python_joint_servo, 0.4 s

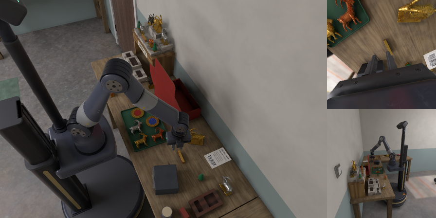R joints 30 38 93 1 50 -104, 438 -218 110, 0 1 -100, 96 -28 0, 28. Torso joints 515. Base. Camera 122 -691 1147, 27 55 -79, 91 -42 2
arm.servo_j([0.527, 0.664, 1.615, 0.011, 0.865, -1.823])
arm.gripper.move(0.028)
torso.move(0.515)
base.move(0.000, 0.000, 0.000)

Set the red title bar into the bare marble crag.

arm.servo_j([0.528, 0.794, 1.540, 0.005, 0.806, -2.013])
